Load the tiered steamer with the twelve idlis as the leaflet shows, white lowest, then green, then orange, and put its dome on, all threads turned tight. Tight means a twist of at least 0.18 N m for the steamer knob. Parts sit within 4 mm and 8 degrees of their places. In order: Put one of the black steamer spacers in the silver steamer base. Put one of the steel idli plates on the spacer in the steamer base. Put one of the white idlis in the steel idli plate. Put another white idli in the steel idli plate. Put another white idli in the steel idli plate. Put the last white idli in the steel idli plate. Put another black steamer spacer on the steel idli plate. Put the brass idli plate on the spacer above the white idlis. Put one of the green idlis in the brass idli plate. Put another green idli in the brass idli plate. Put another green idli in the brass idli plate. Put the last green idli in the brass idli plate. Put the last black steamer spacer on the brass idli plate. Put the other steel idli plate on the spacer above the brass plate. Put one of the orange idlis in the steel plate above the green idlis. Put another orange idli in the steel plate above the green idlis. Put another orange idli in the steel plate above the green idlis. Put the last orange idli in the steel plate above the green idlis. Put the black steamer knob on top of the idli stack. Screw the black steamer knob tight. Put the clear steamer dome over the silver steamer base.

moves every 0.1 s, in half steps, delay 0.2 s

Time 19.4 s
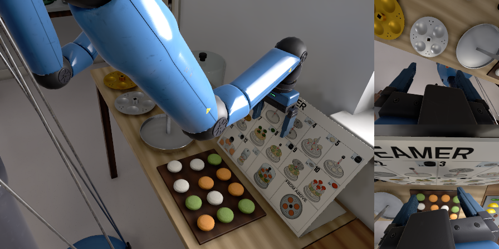C539 R567638423500600500562500421094e510589368 L453638496500600500562500421094e415603430

hold
E492490
E472467
E450440
E438425
E444431
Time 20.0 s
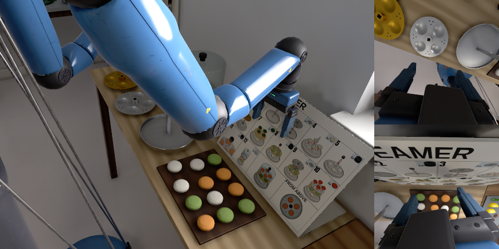C539 R567638423500600500562500421094e510589368 L453638496500600500562500421094e415603430

E464456
hold
hold
hold
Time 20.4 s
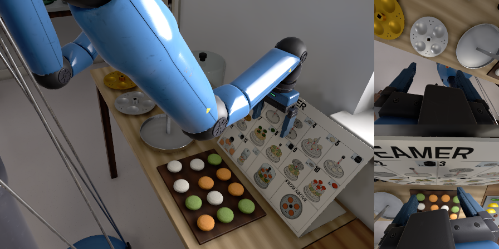C539 R567638423500600500562500421094e510589368 L453638496500600500562500421094e415603430

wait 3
B500501499
B502508496
B505520491
B508533486
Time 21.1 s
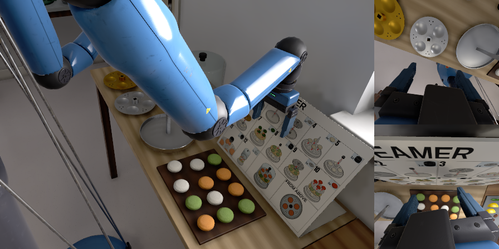C539 R567638423500600500562500421094e510589368 L453638496500600500562500421094e415603431

B510543481
B513551478
B514557475
B515560473
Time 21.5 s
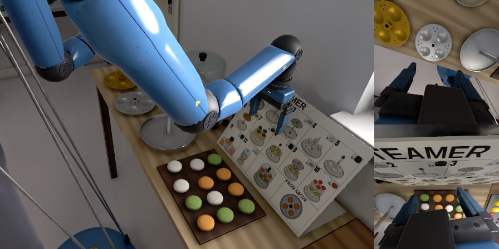C539 R564638429500600501558501419094e505589376 L454638506500600501558501419094e412603442

B515560472
B515557474
B513552477
R501500498 B511544480
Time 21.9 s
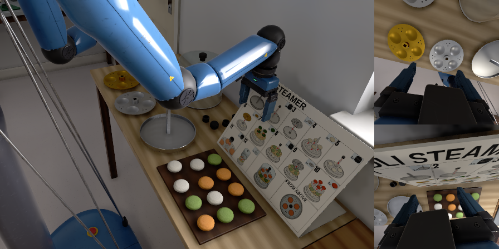C539 R558638443500600500552500414094e495589394 L454638529500600500552500414094e408603468

B508535484
B505523490
B502511495
hold
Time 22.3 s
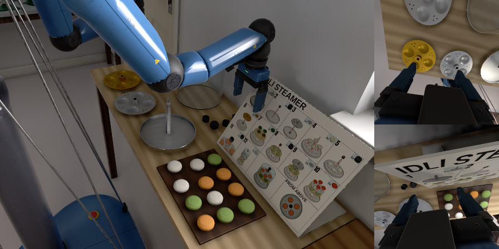C539 R554638455500600500546500411094e488589410 L456639548500600500546500411094e406603489

hold
hold
hold
hold
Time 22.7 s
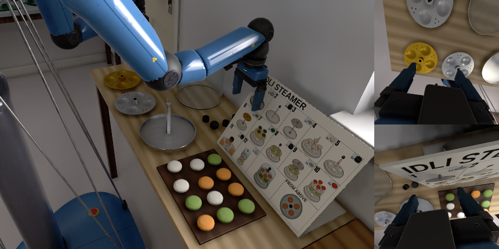C539 R554638454500600500545500411094e488589411 L457638548500600500545500411094e406603490

hold
hold
hold
hold
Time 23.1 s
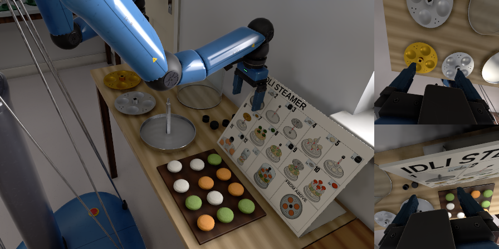C539 R554638455500600500546500411094e488589411 L456638548500600500546500411094e406603490

R477500506504500493460 L513506511504500493460
R452500517508500484460 L527518527508500484460
R431502527511502477460 L538524541511500477460
R422502533514502471460 L546528547514500471500
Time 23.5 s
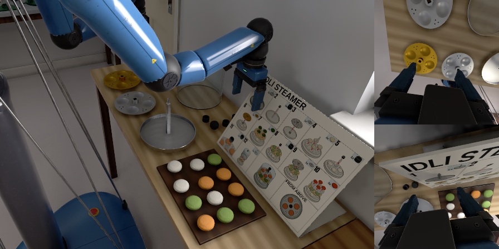C539 R553638455502600501545500411094e486590410 L458639549502600501545500411094e406603490

R426510537516502468473 L551530550516500468500
R445518540516502468500 L553530551516500468466
R470528543516502468500 L555528551516500468500
R493536546516502468500 L555528551516500468500
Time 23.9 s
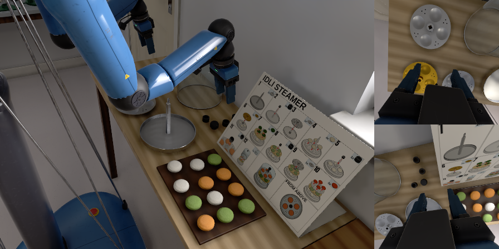C539 R537639462523597511544500410045e466600402 L467645559521597511545500411066e406603491

R520548550516502468500 L553530551518500469500
R541554553517502466500 L552528552518500469500
R556558550513502469500 L551526550516500468500
R563556544511502472500 L549524546515500469500
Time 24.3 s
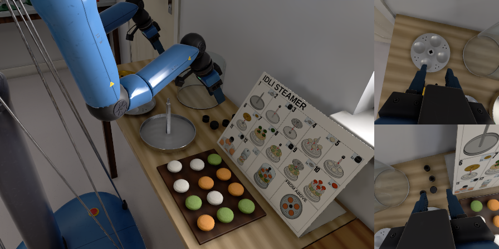C539 R536649473548584523542500409046e458602398 L481652571546586523545500411046e407602493

R554544535510500480500 L538520536511498477500
R540530524507500486500 L524512528508498484500
R522514511 L511506514504500491500
hold
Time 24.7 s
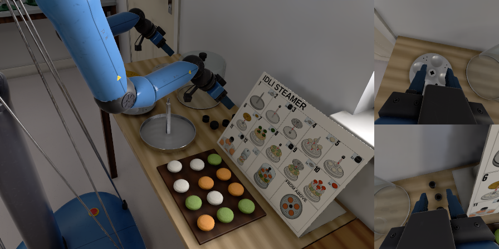C539 R546659482562573528542500409046e462600403 L489657580560574531546500411046e409601497

L498496499503500499500
L499498497
hold
hold
